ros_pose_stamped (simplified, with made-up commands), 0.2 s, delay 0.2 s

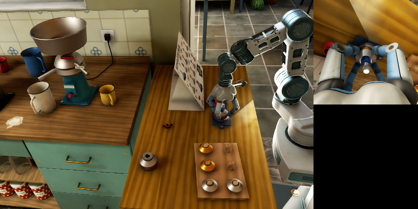R 410 -92 910, 0 0 -100, 30 95 0, 53, tips 0 -36 157, 36 0 157, 0 36 157, -36 0 157. Base. Camera 441 922 1769, 21 -75 -63, -97 -22 -7
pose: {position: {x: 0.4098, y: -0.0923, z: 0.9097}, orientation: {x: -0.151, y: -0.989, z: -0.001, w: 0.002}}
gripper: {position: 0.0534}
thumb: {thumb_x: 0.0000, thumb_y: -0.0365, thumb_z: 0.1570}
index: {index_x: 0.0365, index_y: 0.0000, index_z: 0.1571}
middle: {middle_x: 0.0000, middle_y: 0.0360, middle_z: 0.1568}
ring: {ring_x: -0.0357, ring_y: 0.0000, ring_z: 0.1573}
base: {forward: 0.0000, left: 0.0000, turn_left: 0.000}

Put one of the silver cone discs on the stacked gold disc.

pose: {position: {x: 0.4095, y: -0.0923, z: 0.9048}, orientation: {x: -0.151, y: -0.989, z: -0.001, w: 0.001}}
gripper: {position: 0.0601}
thumb: {thumb_x: 0.0000, thumb_y: -0.0408, thumb_z: 0.1570}
index: {index_x: 0.0411, index_y: 0.0000, index_z: 0.1572}
middle: {middle_x: 0.0000, middle_y: 0.0405, middle_z: 0.1571}
ring: {ring_x: -0.0408, ring_y: 0.0000, ring_z: 0.1573}
base: {forward: 0.0001, left: 0.0000, turn_left: 0.000}
